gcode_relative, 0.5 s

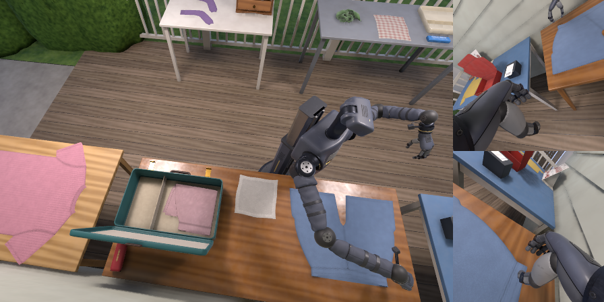R 726 -200 99, 0 0 -100, 82 57 0, 48, tips 15 17 124, 21 79 125, 4 81 125, -12 83 122, -27 84 109. L 403 398 228, 0 0 -100, -90 43 0, 55, tips 15 -13 124, 21 -82 126, 4 -83 125, -12 -82 122, -27 -84 109. Base. Camera 163 -819 1392, -35 30 -88, 65 76 0

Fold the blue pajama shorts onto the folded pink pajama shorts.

T1 G91 G1 X0.9 Y-1.3 Z-4.6 A0.0 B0.0 C0.0 S53.9
T1 M100 (thumb) -0.8 -17.2 1.9
T1 M100 (index) 0.0 9.2 1.0
T1 M100 (middle) 0.0 2.7 0.8
T2 G91 G1 X24.6 Y-34.0 Z-15.5 A0.0 B0.0 C-17.0 S53.2
T2 M100 (thumb) 0.1 6.9 0.1
T2 M100 (index) 0.0 -0.1 0.0
T2 M100 (middle) 0.0 0.1 0.0
